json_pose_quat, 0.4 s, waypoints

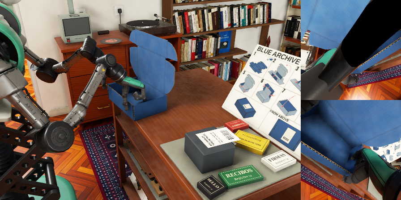R 524 -132 787, -1 -22 -98, 100 8 -3, 44, tips 15 7 125, 15 87 126, 6 43 74, -10 40 66, -22 39 60. L 486 53 813, -5 20 -98, -99 -15 2, 43, tips 15 -7 124, 15 -87 126, 6 -43 74, -10 -40 66, -21 -39 60. Base. Camera 188 -1024 1298, 37 81 -46, 91 -42 -2
{"right": {"position": [0.524, -0.132, 0.787], "rotation": [0.070, 0.673, 0.732, -0.082], "gripper": 0.044, "thumb": [0.015, 0.007, 0.125], "index": [0.015, 0.087, 0.126], "middle": [0.006, 0.043, 0.074], "ring": [-0.010, 0.040, 0.066], "little": [-0.022, 0.039, 0.060]}, "left": {"position": [0.486, 0.053, 0.813], "rotation": [0.060, -0.754, 0.648, 0.085], "gripper": 0.043, "thumb": [0.015, -0.007, 0.124], "index": [0.015, -0.087, 0.126], "middle": [0.006, -0.043, 0.074], "ring": [-0.010, -0.040, 0.066], "little": [-0.021, -0.039, 0.060]}, "base": [0.000, 0.000, 0.000]}

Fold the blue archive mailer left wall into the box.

{"right": {"position": [0.524, -0.132, 0.786], "gripper": 0.043, "thumb": [0.015, 0.007, 0.124], "middle": [0.006, 0.043, 0.075], "little": [-0.021, 0.039, 0.060]}, "left": {"position": [0.498, 0.069, 0.788], "rotation": [0.061, -0.753, 0.650, 0.089], "index": [0.015, -0.088, 0.125], "ring": [-0.010, -0.040, 0.065]}}
